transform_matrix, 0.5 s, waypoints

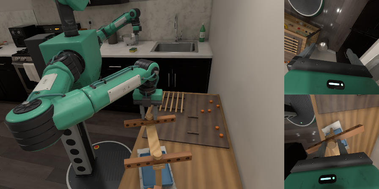R 432 -383 1059, 0 0 -100, 98 -19 0, 40. L 382 502 1170, 0 0 -100, 0 100 0, 110. Base. Camera 426 -956 1504, -3 86 -51, 100 -2 -8
right matrix: 0.189 0.982 0.000 0.432 0.982 -0.189 -0.005 -0.383 -0.005 0.001 -1.000 1.059; gripper: 0.040
left matrix: -1.000 0.000 -0.002 0.382 0.000 1.000 -0.001 0.502 0.002 -0.001 -1.000 1.170; gripper: 0.110
base: 0.000 0.000 0.000

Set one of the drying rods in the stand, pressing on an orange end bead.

right matrix: 0.189 0.982 0.000 0.432 0.982 -0.189 -0.005 -0.383 -0.005 0.001 -1.000 1.086
left matrix: -1.000 0.000 -0.001 0.382 0.000 1.000 -0.001 0.502 0.001 -0.001 -1.000 1.170
